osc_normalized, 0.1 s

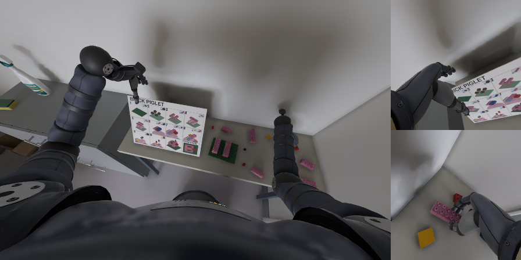R 508 -488 794, 0 0 -100, -17 -98 0, 27, tips 15 27 124, 24 68 125, 6 69 125, -10 40 63, -21 39 57. L 536 282 1110, 0 0 -100, -100 0 0, 96, tips 15 12 123, 21 -106 124, 4 -106 125, -13 -107 122, -28 -104 102. Base. Camera 119 6 1508, 52 5 -85, 9 -100 0

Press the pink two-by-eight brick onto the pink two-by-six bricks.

[-0.015, 0.077, 0.064, 0.000, -0.001, 0.074, 0.75, 0.000, 0.000, 0.000, 0.000, 0.000, 0.000, 0.000, 0.000, 0.000, 0.000, 0.000, 0.000, -0.001, 0.000, -0.006, 0.000, 0.000, 0.000, 0.000, 0.000, 0.000, -1.00, 0.000, 0.000, 0.000, 0.000, 0.000, 0.000, 0.000, 0.000, 0.000, 0.000, 0.000, 0.000, 0.000, 0.000, 0.000, 0.000, 0.000, 0.000]
